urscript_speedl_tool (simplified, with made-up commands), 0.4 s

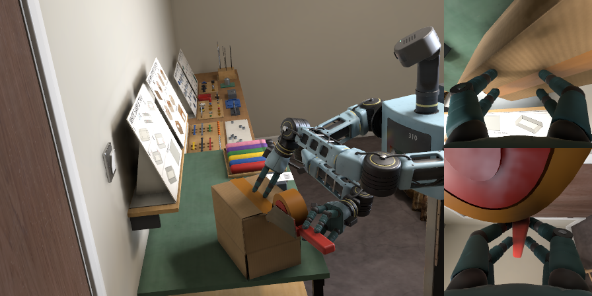R 155 696 1117, -72 -3 -69, -3 100 -2, 16, tips 18 -12 130, 19 20 131, -19 17 131, -19 -15 130. L 57 718 1456, -48 87 16, -31 0 -95, 64, tips 19 40 131, 19 -40 131, -19 -40 131, -19 40 131. Base. Camera 1756, -4 37 93, 99 11 0

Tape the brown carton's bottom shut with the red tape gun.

right: speedl(in_tool([0.032, -0.003, -0.013, 0.04, 0.01, 0.00]), a=5)
right: rq_move(254)
right: set_thumb([0.000, 0.000, 0.000])
right: set_index([0.000, 0.000, 0.000])
right: set_middle([0.000, 0.000, 0.000])
right: set_ring([0.000, 0.000, 0.000])
left: speedl(in_tool([0.000, 0.001, 0.000, 0.00, 0.00, 0.00]), a=5)
left: rq_move(112)
left: set_thumb([-0.001, -0.003, 0.002])
left: set_index([0.000, 0.000, 0.000])
left: set_middle([0.000, 0.000, 0.000])
left: set_ring([0.000, 0.000, 0.000])
set_base([0.000, 0.000, 0.000])
